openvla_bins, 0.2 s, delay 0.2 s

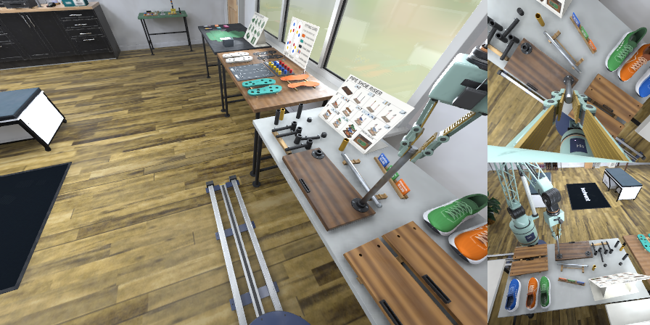R 498 -34 535, 0 67 74, 73 50 -46, 20. Base. Head 37 48. Camera 731, 0 -67 -74

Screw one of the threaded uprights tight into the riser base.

128 128 128 128 171 175 0 128 128 128 128 128
